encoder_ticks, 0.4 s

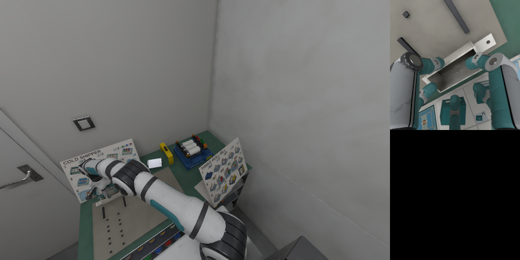R joints -30 70 48 0 62 30, 684 365 87, 0 -1 -100, 100 0 0, 64, tips 0 -40 147, 37 -12 146, 23 33 147, -24 32 146, -38 -12 147. Torso joints 745. Base. Camera 16 141 905, 67 -44 -60, -55 -83 0
1703,2845,2593,2045,2754,2395,64,0,-40,147,37,-12,146,23,33,147,-24,32,146,-38,-12,147,745,0,0,2048

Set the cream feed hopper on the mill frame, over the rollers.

1706,2871,2575,2053,2745,2393,64,0,-39,147,37,-12,146,24,33,146,-23,32,147,-38,-12,147,745,0,0,2048
